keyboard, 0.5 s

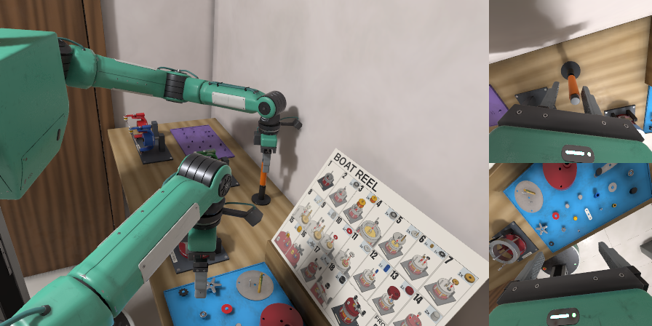R -43 538 505, 0 100 0, 6 0 -100, 110. L 115 593 1013, 2 100 0, -1 0 -100, 45. Base. Camera 1536, 4 50 86, 100 -8 0

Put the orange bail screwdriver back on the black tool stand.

L> r77 s1 z14
